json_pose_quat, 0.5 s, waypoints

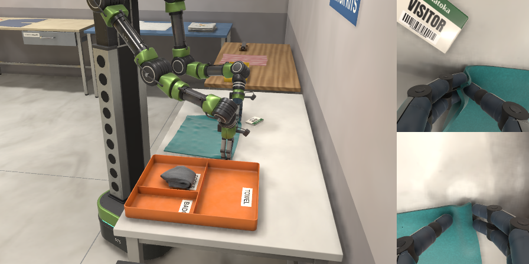R 650 -133 18, 0 1 -100, 33 -94 -1, 25, tips 0 -22 145, 12 20 147, -12 20 147. L 499 178 34, 1 0 -100, 44 -90 1, 0, tips 0 9 144, 12 -4 147, -12 -3 146. Base. Camera 1372 -1285 762, -55 72 -43, 80 61 0
{"right": {"position": [0.650, -0.133, 0.018], "rotation": [0.004, -0.986, -0.166, -0.002], "gripper": 0.025, "thumb": [0.000, -0.022, 0.145], "index": [0.012, 0.020, 0.147], "middle": [-0.012, 0.020, 0.147]}, "left": {"position": [0.499, 0.178, 0.034], "rotation": [0.002, 0.974, 0.226, 0.003], "gripper": 0.000, "thumb": [0.000, 0.009, 0.144], "index": [0.012, -0.004, 0.147], "middle": [-0.012, -0.003, 0.146]}, "base": [0.000, 0.000, 0.000]}

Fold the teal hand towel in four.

{"right": {"position": [0.650, -0.134, 0.014], "rotation": [0.000, -0.986, -0.165, -0.002], "gripper": 0.008, "thumb": [0.000, -0.015, 0.146], "index": [0.012, 0.011, 0.147], "middle": [-0.012, 0.009, 0.147]}, "left": {"position": [0.500, 0.178, 0.034], "thumb": [0.000, -0.010, 0.134], "index": [0.012, 0.012, 0.138], "middle": [-0.012, 0.012, 0.138]}}
